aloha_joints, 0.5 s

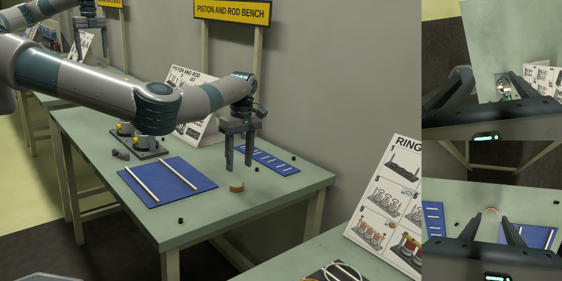R joints 67 50 -68 75 75 -90 -64, 682 -444 93, 1 0 -100, -100 6 -1, 59. L joints 93 65 -74 116 100 -107 145, 501 378 329, 0 0 -100, 100 3 0, 100. Torso joints 800. Base. Camera 24 -1257 604, 52 77 -38, 83 -56 1
[1.630, 1.139, -1.283, 2.033, 1.750, -1.861, 2.523, 0.78, 1.177, 0.866, -1.189, 1.313, 1.306, -1.568, -1.113, 0.46, 0.800, 0.000, 0.000, 0.000]

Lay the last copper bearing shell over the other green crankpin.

[1.630, 1.139, -1.283, 2.033, 1.750, -1.861, 2.523, 0.78, 1.156, 0.859, -1.191, 1.287, 1.296, -1.544, -1.125, 0.46, 0.800, 0.000, 0.000, 0.000]
